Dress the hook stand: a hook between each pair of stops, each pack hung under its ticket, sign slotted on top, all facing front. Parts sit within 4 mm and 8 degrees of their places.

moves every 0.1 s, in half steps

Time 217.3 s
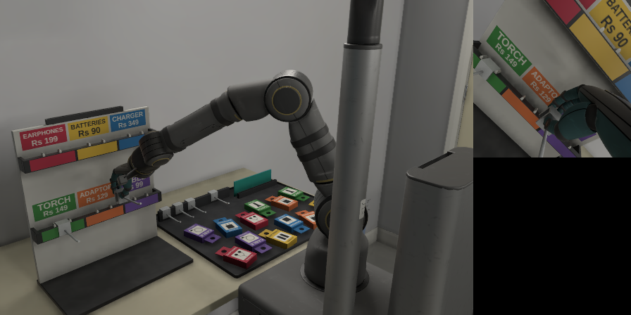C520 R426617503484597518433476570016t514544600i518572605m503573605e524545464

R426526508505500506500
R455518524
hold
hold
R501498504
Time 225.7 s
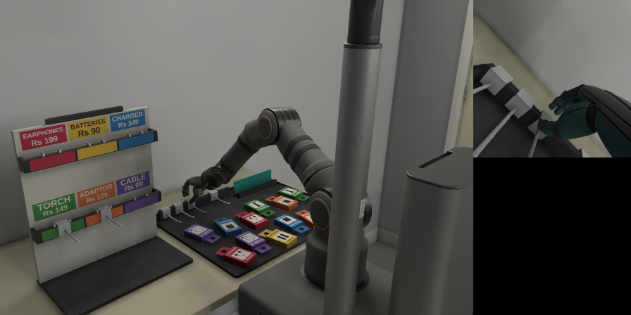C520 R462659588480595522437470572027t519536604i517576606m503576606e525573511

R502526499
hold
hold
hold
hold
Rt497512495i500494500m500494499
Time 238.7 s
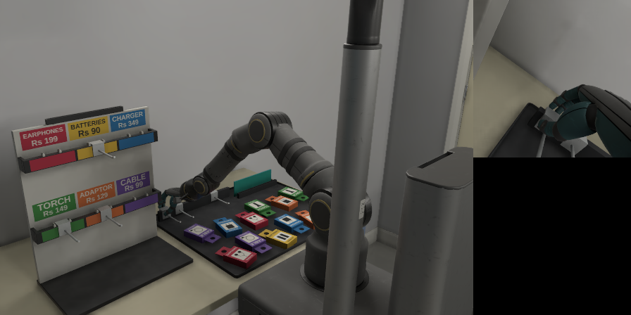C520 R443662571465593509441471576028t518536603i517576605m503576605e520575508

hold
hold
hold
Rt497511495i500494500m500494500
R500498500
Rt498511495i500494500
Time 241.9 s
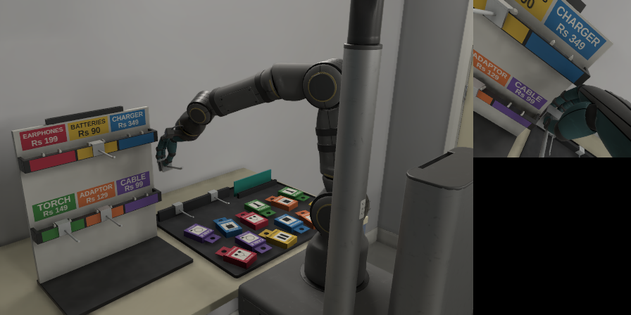C520 R453600521481598500442489581017t515544600i518572605m504573605e546538464

R449396419502496503500
R431398429504496505500
R419404433505496506500
R409414433504494509500
R401426432504494509500
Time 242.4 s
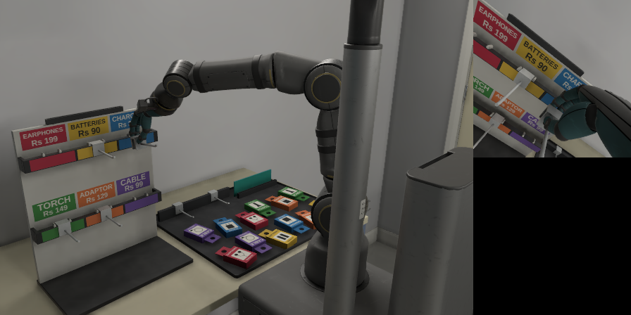C520 R439580505477597502440485579016t515544600i518572605m504573605e543539463

R396442428504494509500
R391460425504494509500
R387478420506494511500
R384492419506496511500
R385504427506496511500
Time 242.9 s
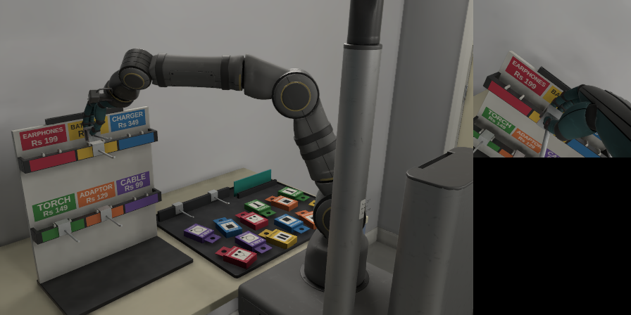C520 R417571489471596504438478576016t515544600i518572605m504573605e526544465

R387514443506498511500
R403520481504498509500
R422524513
R455516527
R478508521
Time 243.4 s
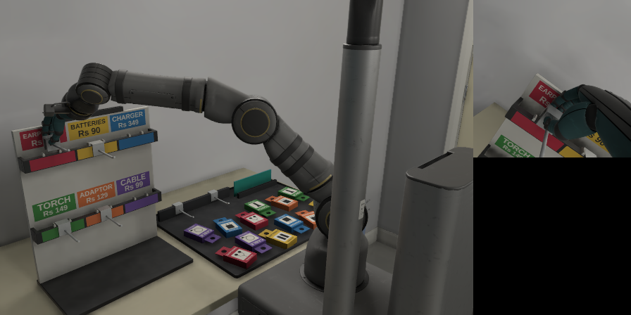C520 R397575485467594507439473574016t515544600i518572605m504573605e508557464

hold
hold
hold
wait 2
R504498502
hold
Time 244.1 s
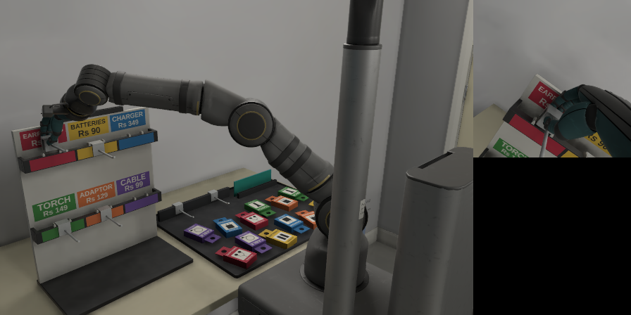C520 R396576486466594507439473574016t515544600i518572605m504573605e507558464

hold
hold
hold
R498504507500504497500
R494508509499506496500
R494514509
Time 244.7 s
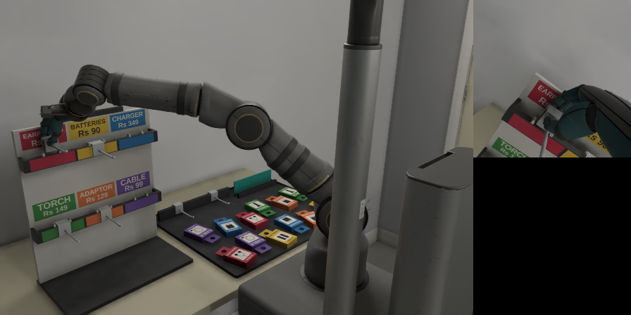C520 R396576486468594507440474575016t515544600i518572605m504573605e506559464

R496516505
R502520503
R502522503
R502526503
R502528503e506494508
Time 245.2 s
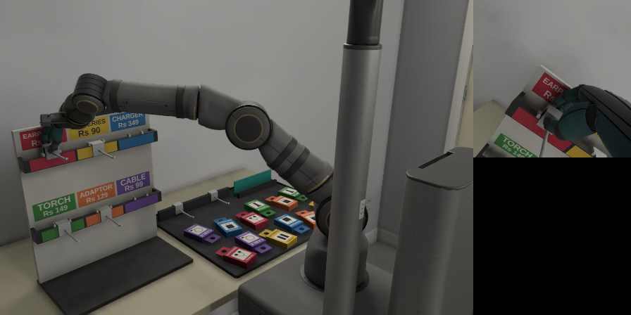C520 R396581487468595507440474576016t515544600i518572605m504573605e505559464

R501528502
R501526502
R501516502
hold
hold
hold
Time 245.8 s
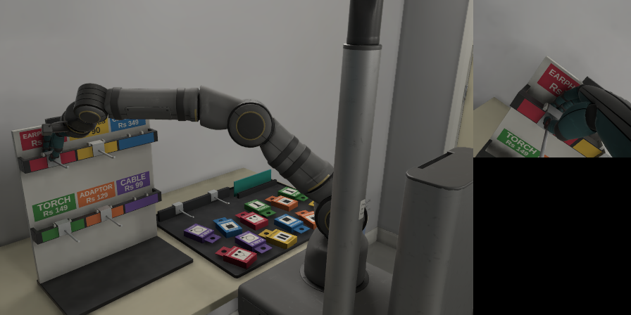C520 R396585487468595507440474576016t515544600i518572605m504573605e506558465

R501500502t502489505i500504500m500505500
Rt502488504i500506499m500506500
Rt502488504m500506500
Rt503493502i500503500
Rt502499501i500500501
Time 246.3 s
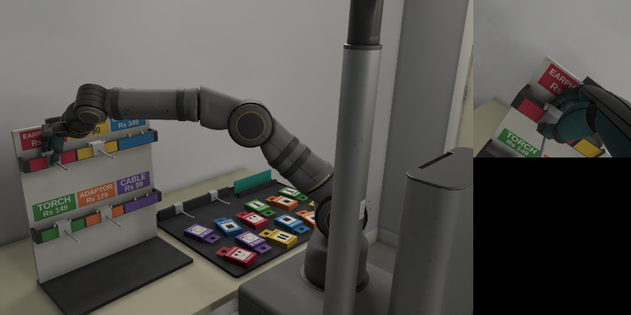C520 R396585486468595507440474576033t517532604i518578605m503577605e506558465

Rt502503500i500498501m500502500
Rm501501500
Rt500503499m501500500
Rt500501499m501499500
hold
Rm500499500
Rm499500500
Rm498500500
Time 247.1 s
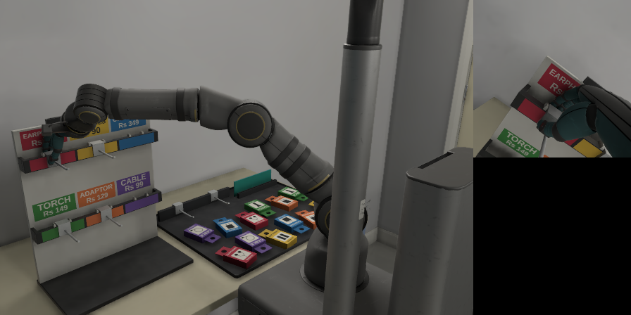C520 R396586487468595507440474576029t519535604i518576606m503576605e506558465

Rm499501500
R504484499
R510460493
R521444482m501501500
R537442470t500501500
R556454475502500499500
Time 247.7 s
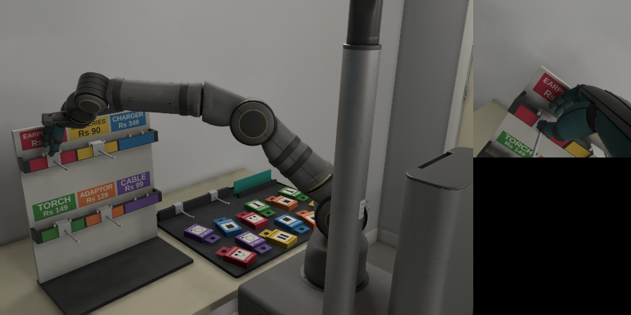C520 R398579484468595507440474576029t519535604i518576606m504577605e508556464

R579464498503498498500
R597476532504496495500i499500500
R608488564505494494500
R610502580507494492500
R611514587507496492500
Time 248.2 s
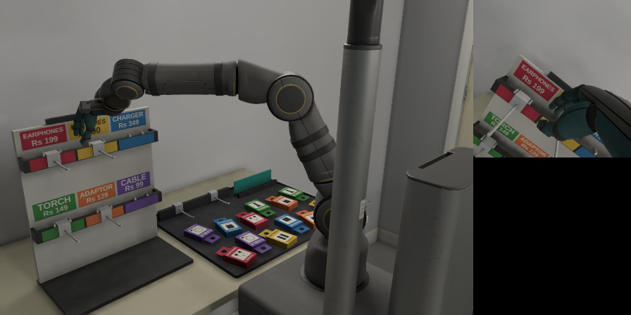C520 R417574490471595510437473573028t519536604i517576606m504577605e527543465

R608530584506498491500
R607546579503498490500
R601566571502498489500
R593582563500498490500
R583596557499498488500
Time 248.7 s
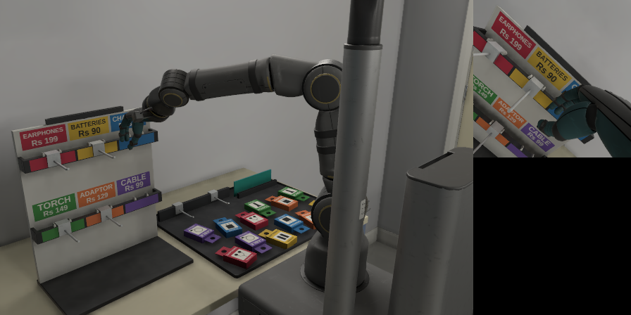C520 R438584506476596512434475571028t519536604i517576606m504577605e544539463

R575604556498500487500
R564608565496500485500
R551608574496502485500
R538602587496502485500
R526596598498504487500
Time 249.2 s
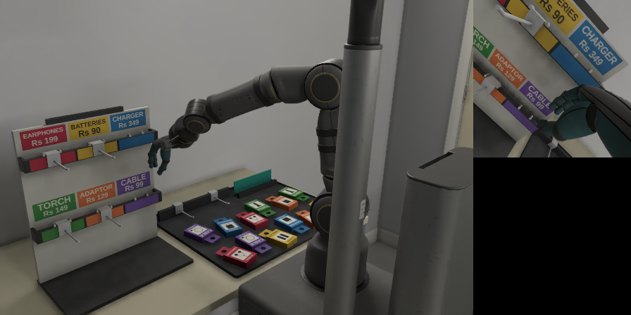C520 R451606519485598510432483572028t519536604i517576606m504577605e544539465

R516590608499506488500
R508584614501506492500
R501580617
R497578620504504499500
R496578621507502502500
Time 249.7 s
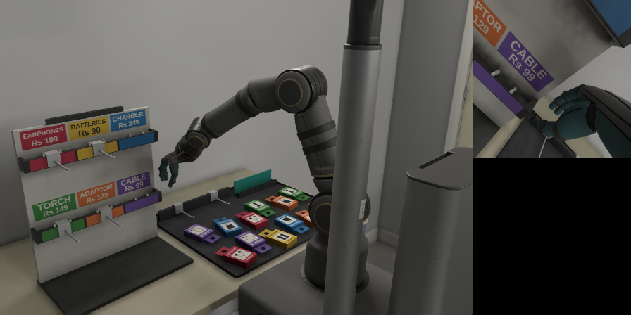C520 R453624542492599510434487574028t519536604i517576606m504577605e531544477

R496576621509502506500
R497576620510500510500
R497574620511498512500
R499578618512496513500
R501580614514496515500
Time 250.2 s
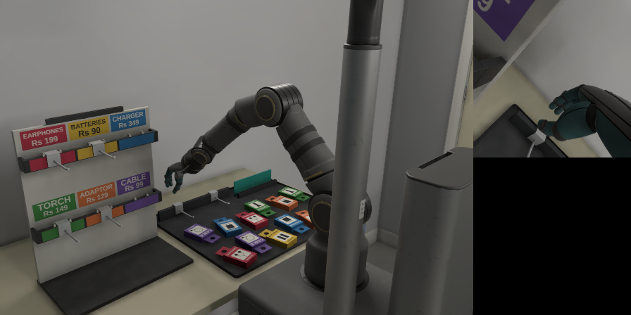C520 R452640567486598517435479573028t519536604i517576606m504577605e522557494

R502584596512496513500
R502584566
R501570534505498506500
R501542514
hold
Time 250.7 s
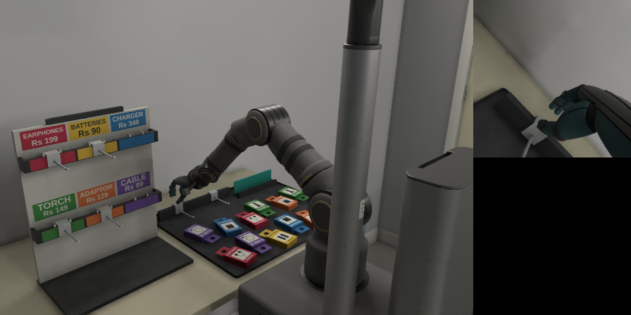C520 R452656580480596521435471570028t519536604i517576606m504577605e518571504

hold
hold
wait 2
R499500498
hold
hold
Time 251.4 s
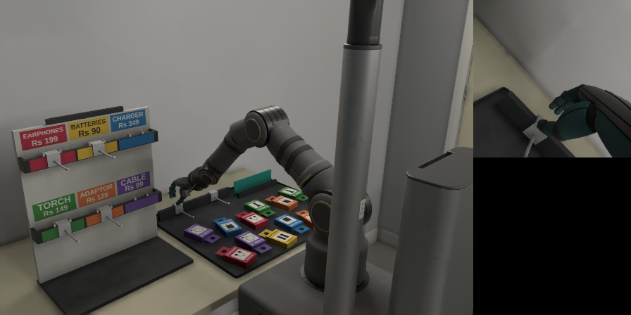C520 R452656580480595522435470570028t519536604i517576606m504577605e517571504

hold
hold
R502512499500504500500
R503526498500506500500
R504536495
R503536498
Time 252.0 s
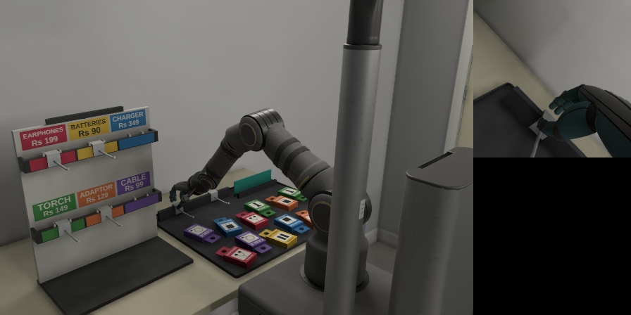C520 R452660580480596522437470572028t519536604i517576606m504577605e515573503

R502524499
R503514500
hold
hold
hold
Rt496509496i500496500m500494500
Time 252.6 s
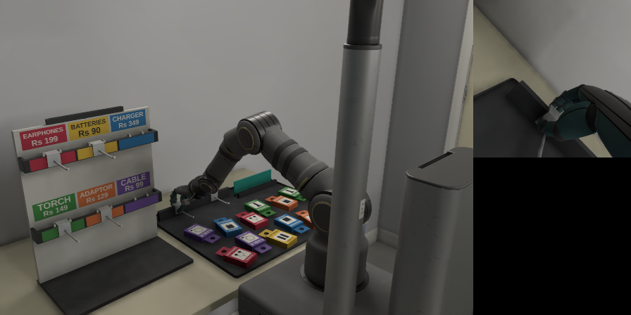C520 R453663579480596522437470572028t519536604i517576606m504577605e513575503

Rt497512495i501494500
Rt498511495i500494500
Rt500510495i500494500m499494500
Rt499511494i500494500m499494499
hold
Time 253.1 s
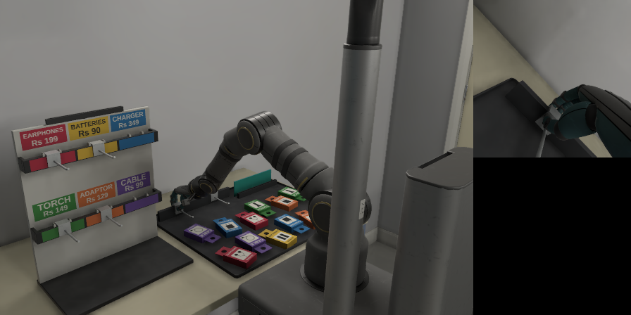C520 R453663579480596522437470572016t516544600i518573606m503572606e513575503

Rt499510494
hold
hold
R500478500t500509495
R500456500
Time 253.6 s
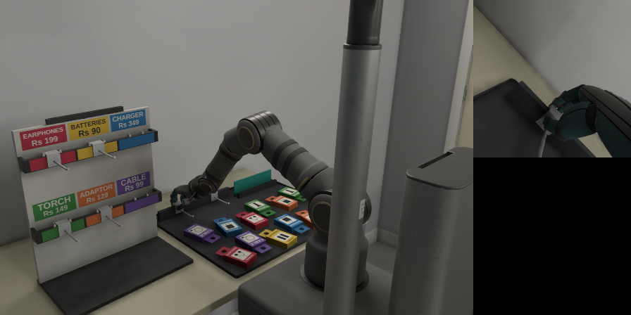C520 R453662579480596522437470572016t515544600i518573606m503573605e513574503

R502438499
R504432492499502498500
R507428472498502494500
R511426444496504491500
R517430412493504488500
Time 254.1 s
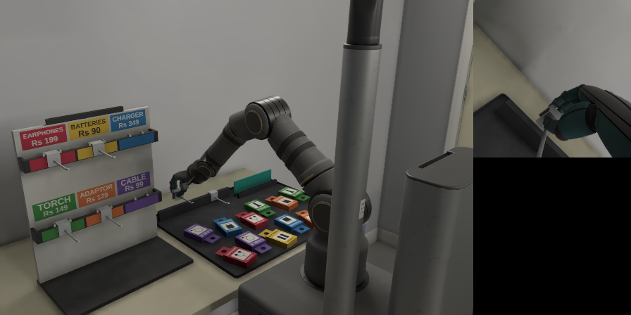C520 R454647574484596521437473573016t515544600i518573606m503573605e517564498

R523438388492504486500
R528446371492504486500
R530454364492504486500
R530462360490504487500
R524468359490502490500
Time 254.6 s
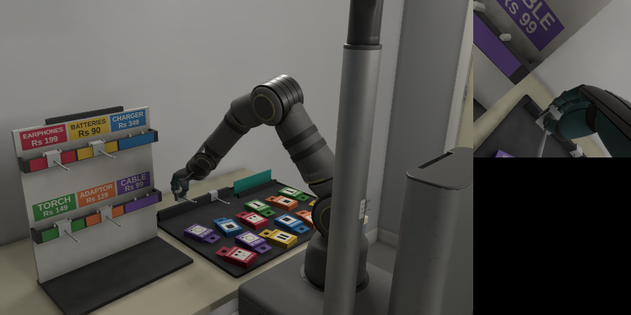C520 R459637547493598516437483576016t515544600i518573606m503573605e520549476

R507466360491498494500
R487458367493494500500
R458444384498492507500
R433432405502490513500
R411426432510492517500
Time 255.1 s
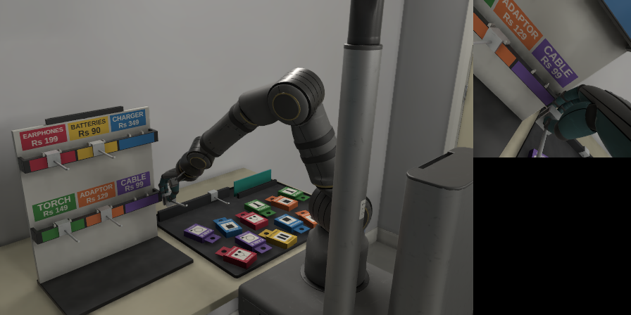C520 R453627522489598514434482573016t515544600i518573606m503572605e528543457

R402430459513494518500
R406456495512496513500
R424484525507498510500
R452504533
hold
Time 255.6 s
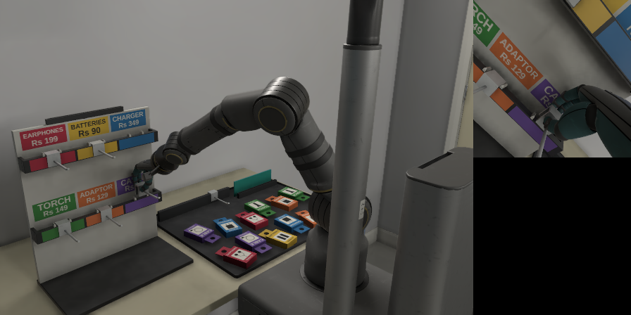C520 R437620523481596520434473570016t515544600i518573606m503572605e521547453

hold
R500500503
hold
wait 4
R502498503
hold
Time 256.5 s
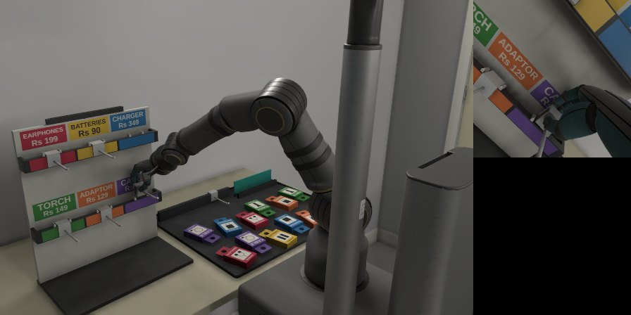C520 R436621523481596520434473570016t515544600i518573606m503572605e520548454

hold
hold
R498504504502498499500
R496508505502498496500
R496514505
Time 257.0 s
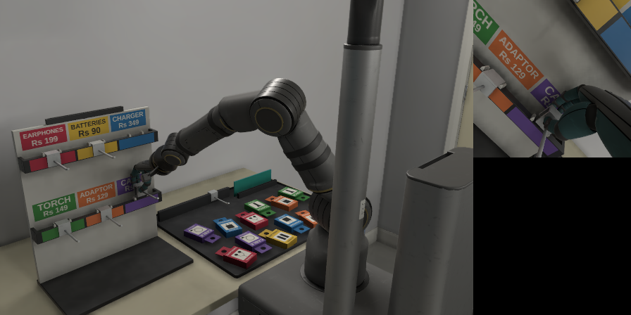C520 R436622524482596520433473569016t515544600i518573606m503572605e519548454

R498516504
R500520503
R501522502
R501526502
R501528502
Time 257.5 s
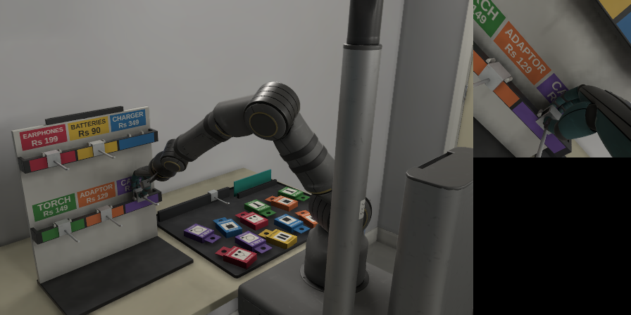C520 R436626524483596521433473569016t515544600i518573606m503573605e516550454

R501530502
R501526502
R501518502
hold
hold
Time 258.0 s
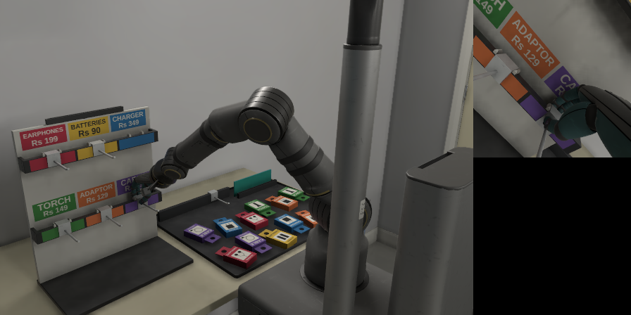C520 R436630524483596521433473569016t515544600i518573606m503573605e514552454

hold
Rt502491504i500504500m500504500
Rt502488505i500505500m500506500
Rt502488504i500506499m500506500
R501500502t502492502
Rt502499500i500499500m500501500
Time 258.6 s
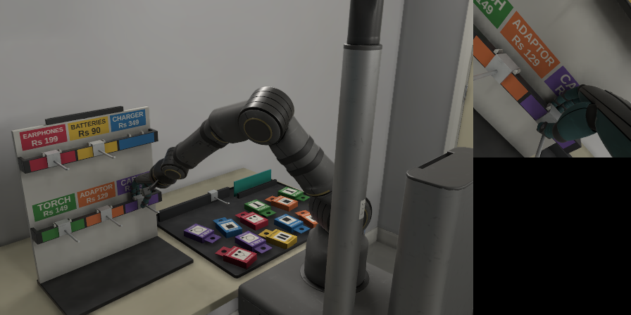C520 R436630524483596521433473569033t517532605i518578605m503577605e514552453

Rt502502500m501500500
Rt501503499m501499500
Rm501498500
Rm500497500
Rt500501500m500499500
Rt500502500
Rm500501500
hold
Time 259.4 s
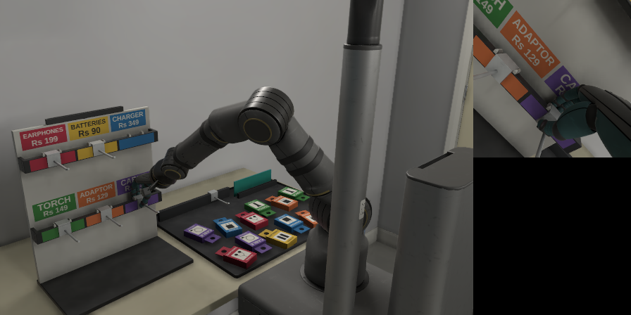C520 R436630524483596521433473569027t519536604i518576605m504576605e514552453

Rm500501500
R504486499
R510462493t499500500
R521444482
R534442469
R550454480499502498500
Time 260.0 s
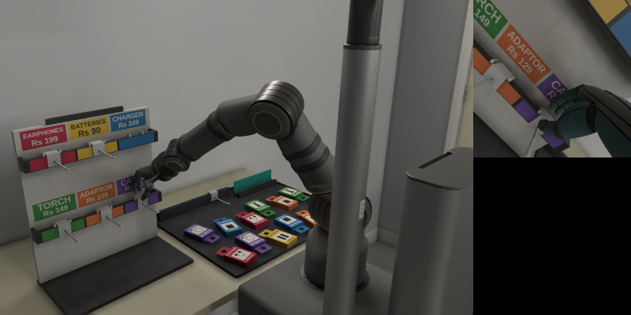C520 R438623521482596521433473569027t518537604i518576605m503576605e519548452

R564470512496504495500
R572484556494506489500
R571496594494508489500
R564506615496508488500
R552514626497510490500
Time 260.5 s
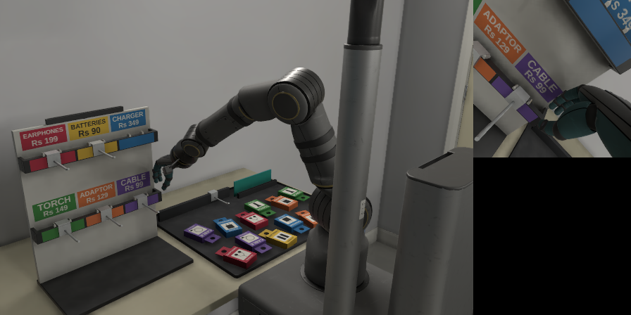C520 R452620531489598519434479572027t518537604i518576605m503576605e528543459

R543522630498508491500
R537530632500508493500
R536536634
R536540634
R537542632
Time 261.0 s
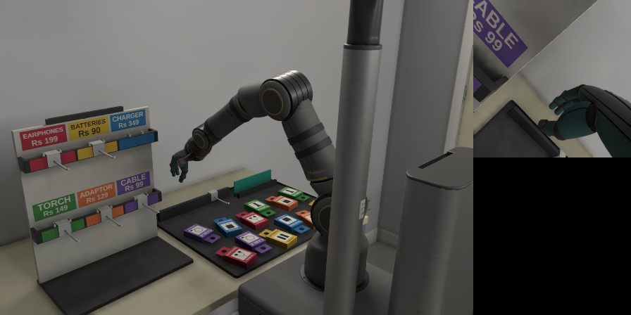C520 R459626558495598518437482575027t518537604i518576605m503576605e525547478

R540544630500500503500
R545548626501498504500
R550550623500498507500
R555554619503496510500
R559556615504496512500
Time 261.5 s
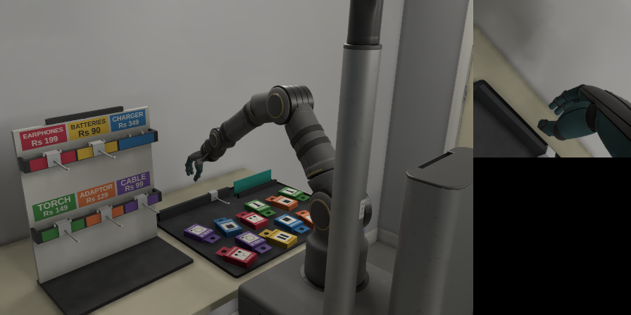C520 R468636584492598518436481575027t518537604i518576605m503576605e531558502

R565560609506494515500
R567568602508494517500
R561574584506496515500
R545578556504498512500
R524566529
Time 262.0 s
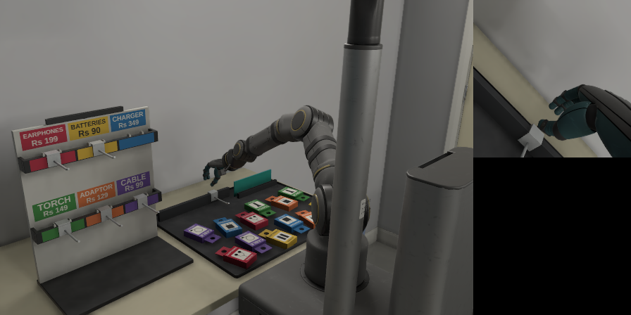C520 R480650603482596521436472571027t518537604i518576605m503576605e548577520

R510542510502500503500
hold
hold
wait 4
R499500498
hold
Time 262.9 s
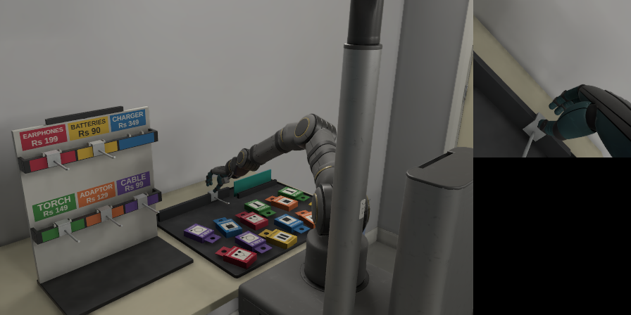C520 R481656605481595522436470571027t518537604i518576605m503576605e550582522

hold
hold
R496512501
R494526502498502501500
R496536501
